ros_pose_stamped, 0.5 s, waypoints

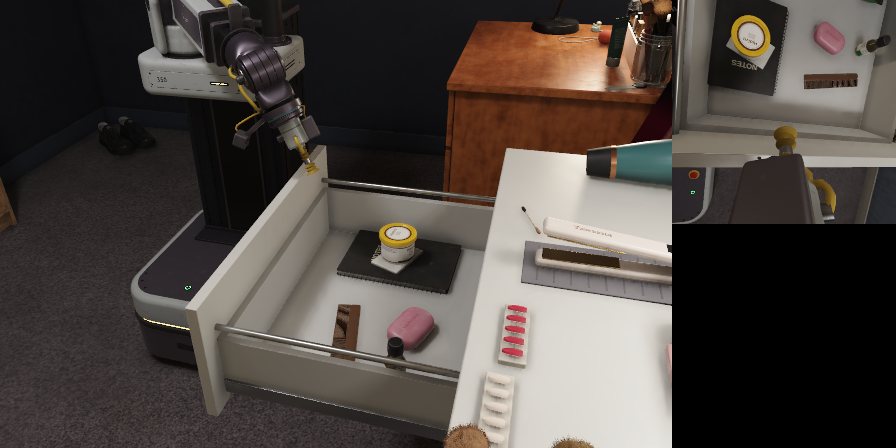R 471 456 205, 13 47 -87, 88 36 33, 40. Camera 1360 806 687, -80 -28 -53, -31 95 -4
pose: {position: {x: 0.4710, y: 0.4559, z: 0.2055}, orientation: {x: -0.512, y: -0.821, z: -0.242, w: 0.070}}
gripper: {position: 0.0400}

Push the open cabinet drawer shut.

pose: {position: {x: 0.4912, y: 0.3809, z: 0.2015}, orientation: {x: -0.554, y: -0.742, z: -0.305, w: 0.222}}
